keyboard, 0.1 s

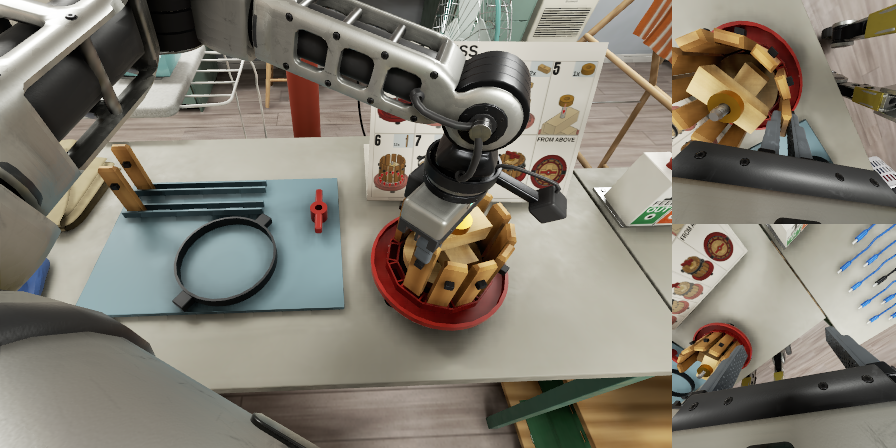R 472 220 276, 0 100 0, 90 0 -43, 110. L 121 354 240, 0 100 0, -69 0 -73, 11. Base. Head 26 52. Camera 522, 0 78 62, 100 0 0

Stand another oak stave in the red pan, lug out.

L> f2 x11
